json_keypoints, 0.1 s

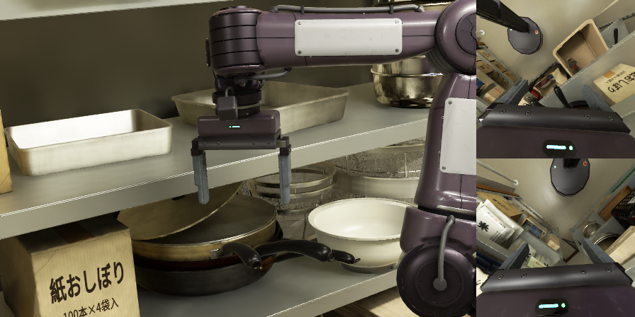R 429 -225 1394, 0 0 -100, 0 100 0, 110. L 160 492 1493, 0 0 -100, 0 100 0, 110. Camera -756 262 1793, 94 24 -25, 23 -97 -7
{"right": {"points": [429.0, -224.6, 1514.2, 428.9, -289.6, 1394.2, 428.9, -159.6, 1394.2]}, "left": {"points": [160.7, 491.6, 1612.8, 160.5, 556.7, 1492.9, 160.2, 426.7, 1492.8]}}

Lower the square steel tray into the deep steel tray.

{"right": {"points": [429.5, -224.2, 1514.7, 429.4, -289.2, 1394.7, 429.4, -159.2, 1394.7]}, "left": {"points": [160.1, 491.2, 1612.4, 160.0, 552.3, 1492.5, 159.7, 430.3, 1492.4]}}
